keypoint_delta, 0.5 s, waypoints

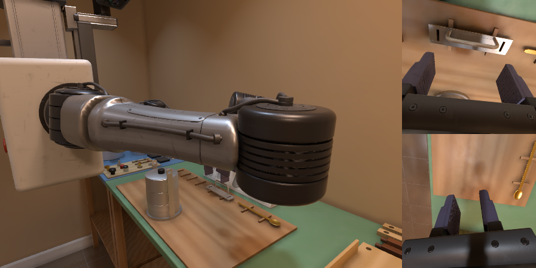R 65 231 621, -24 95 19, 61 0 79, 32. L 52 373 918, 0 100 0, 58 0 -81, 93. Base. Camera 1331, -1 21 98, 100 3 0

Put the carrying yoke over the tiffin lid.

R500500500 L512553507500499500500499501 B500500500
